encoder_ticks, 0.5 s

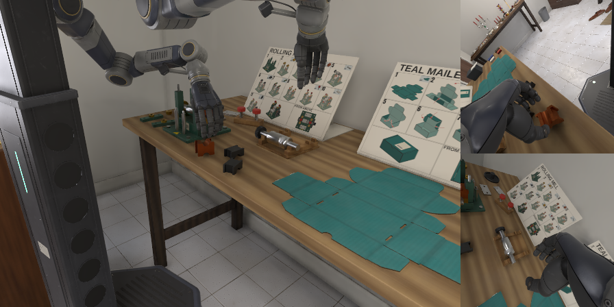R joints 107 98 -90 115 107 -50 -15, 374 -374 243, 0 1 -100, 94 34 1, 44, tips 15 17 124, 21 76 125, 4 76 125, -13 76 122, -27 78 109. L joints 9 47 -78 93 74 -76 -49, 283 -111 79, 0 0 -100, 54 84 0, 50, tips 15 -15 124, 21 -79 126, 4 -80 126, -13 -80 122, -28 -82 109. Torso joints 586. Base. Camera -405 -717 411, 74 54 -41, 59 -81 0
3261,3168,1028,3356,3267,1475,1875,44,15,17,124,21,76,125,4,76,125,-13,76,122,-27,78,109,2151,2580,1163,3103,2885,1186,1493,50,15,-15,124,21,-79,126,4,-80,126,-13,-80,122,-28,-82,109,586,0,0,2048

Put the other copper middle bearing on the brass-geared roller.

3261,3168,1028,3356,3267,1475,1874,44,15,17,124,21,76,125,4,76,125,-13,77,122,-27,78,109,2159,2545,1144,3061,2872,1212,1439,50,15,-14,124,21,-79,126,4,-80,126,-12,-80,122,-28,-82,109,586,0,0,2048
